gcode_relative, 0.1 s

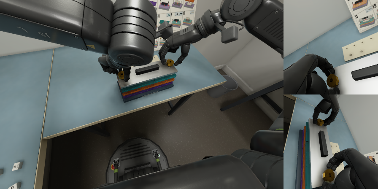R 459 -211 124, 0 -1 -100, 42 91 -1, 35, tips 15 22 124, 24 72 125, 6 72 125, -10 40 66, -21 40 59. L 425 -4 121, 0 0 -100, -89 -45 0, 35, tips 15 -22 124, 24 -71 126, 6 -72 125, -10 -40 66, -21 -39 60. Base. Camera 178 -18 400, 47 -13 -87, -20 -98 4

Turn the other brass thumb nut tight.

T1 G91 G1 X0.0 Y0.0 Z0.0 A-0.1 B0.1 C11.8 S34.0
T1 M100 (thumb) -0.1 1.0 0.0
T2 G91 G1 X0.1 Y-0.4 Z-0.2 A0.0 B-0.1 C11.4 S34.7
